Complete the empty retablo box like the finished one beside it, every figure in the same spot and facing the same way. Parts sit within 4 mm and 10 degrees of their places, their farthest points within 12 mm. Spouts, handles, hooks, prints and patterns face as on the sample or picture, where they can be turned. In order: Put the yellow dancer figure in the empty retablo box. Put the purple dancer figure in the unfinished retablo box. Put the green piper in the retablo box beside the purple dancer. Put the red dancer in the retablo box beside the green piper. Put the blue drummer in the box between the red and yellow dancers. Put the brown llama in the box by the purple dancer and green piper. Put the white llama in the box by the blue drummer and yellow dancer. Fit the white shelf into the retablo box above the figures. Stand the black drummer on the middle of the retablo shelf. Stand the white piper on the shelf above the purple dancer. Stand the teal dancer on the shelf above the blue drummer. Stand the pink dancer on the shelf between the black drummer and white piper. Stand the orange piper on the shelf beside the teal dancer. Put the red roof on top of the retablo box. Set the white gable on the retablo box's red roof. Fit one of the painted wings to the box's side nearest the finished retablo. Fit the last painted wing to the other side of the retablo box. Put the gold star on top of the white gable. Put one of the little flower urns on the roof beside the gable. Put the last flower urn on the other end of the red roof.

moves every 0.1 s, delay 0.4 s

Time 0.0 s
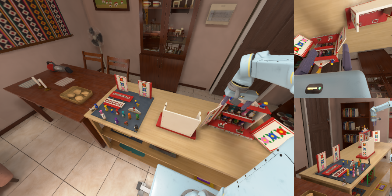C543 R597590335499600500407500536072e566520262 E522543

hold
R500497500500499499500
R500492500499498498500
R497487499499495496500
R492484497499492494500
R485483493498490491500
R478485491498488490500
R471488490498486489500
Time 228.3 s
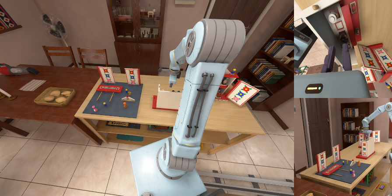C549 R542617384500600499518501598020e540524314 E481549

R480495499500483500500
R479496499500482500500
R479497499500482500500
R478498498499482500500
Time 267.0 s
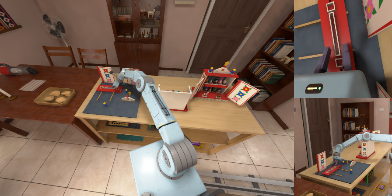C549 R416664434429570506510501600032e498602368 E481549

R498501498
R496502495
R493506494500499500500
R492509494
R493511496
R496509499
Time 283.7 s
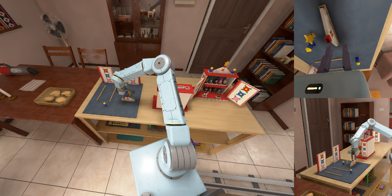C549 R452656385501600499491499400027e522569363 E481549

R510508516
R508510511
R504512505
R501511502501500501500
R500508502
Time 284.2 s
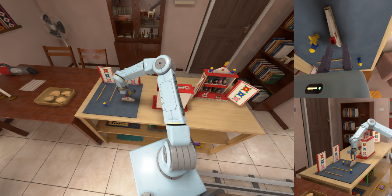C549 R455657388501600499491499400027e524570364 E481549

R500504502500500500500
hold
R500500500
R500500500500500500473
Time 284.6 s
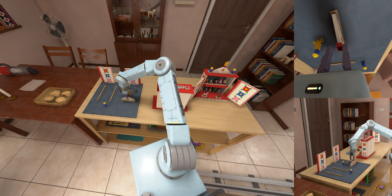C549 R457661391500600499491499400027e525573365 E481549

R500500500
hold
hold
hold
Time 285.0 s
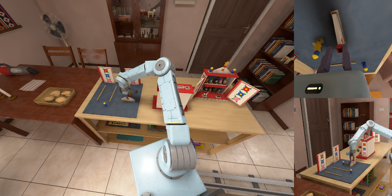C549 R457663392500600499491499400027e524573366 E481549

hold
R500499500
R500497500
R500494500
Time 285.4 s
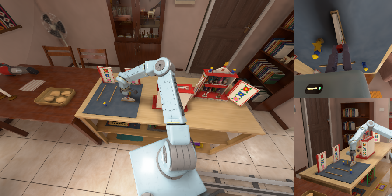C549 R457663392500600499491499400012e524573366 E481549

R500490500
R500487500
R500488500
R500492500
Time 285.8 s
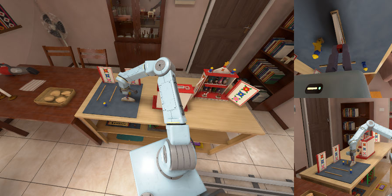C549 R457662392500600499491499400012e524573366 E481549

R500496500
hold
hold
hold
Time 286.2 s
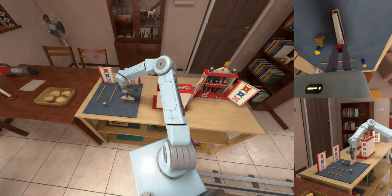C549 R457657392500600499491499400012e525570364 E481549

R500499502500502500500
R501496504500504500500
R502493505500507500500
R504489507500511500500e504497499
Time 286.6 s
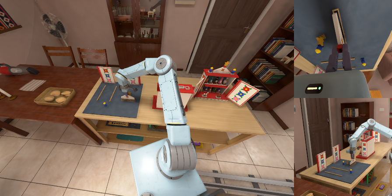C549 R457656392500600499491499400012e525570364 E481549

R509485507500514500500e507493497
R513482507500516500500e510489495
R516481504500518500500
R519481501500518500500
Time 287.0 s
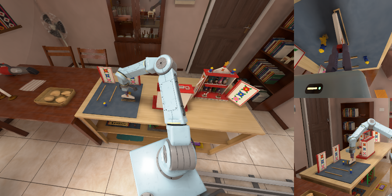C549 R457654394500600499482499402012e525569363 E481549

R523479499500518499500
R524479497500517499500
R524479497500518500500
R525479496500518500500
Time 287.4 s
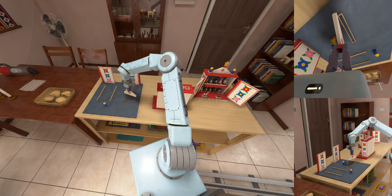C549 R463646396500600499458499409012e529565361 E481549

R524480496499518500500e518484486
R523480496499518500500e517486486
R523480497500518500500
R522481497500517500500
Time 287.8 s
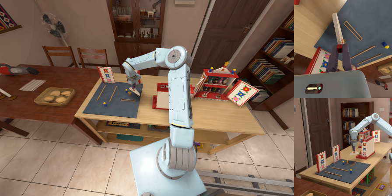C549 R474637395500600500435500424012e537556356 E481549

R521481497500517500500
R521481497500518499500
R521481496500518499500
R521483497499518500500
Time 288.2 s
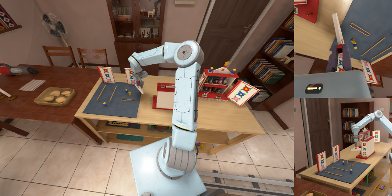C549 R484628394500600499417500445012e544548349 E481549

R521483497499518500500
R520483497500517500500e509489484
R520483497500517500500e509490484
R521484497500518500500e506489484
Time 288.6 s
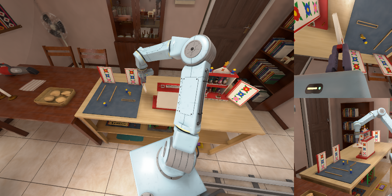C549 R494620392501600499405500470012e548541341 E481549

R520484497500518500500
R520485497500517500500
R520486497500518500500
R520486497500518499500
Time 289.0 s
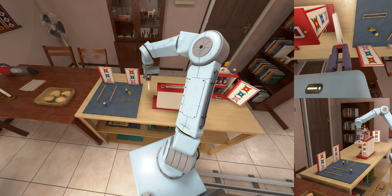C549 R503612391500600499400500497012e552536333 E481549

R520486497500518499500
R520487497500517500500
R520488497500517500500
R520490497499518500500
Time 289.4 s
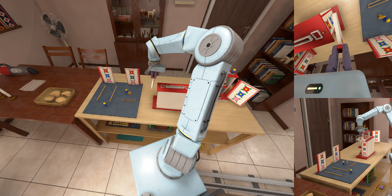C549 R512606390500600499403500524012e553531325 E481549

R520492498499518500500e504497490
R519493498500518500500e504497490
R519494497500518500500
R518496497500518500500
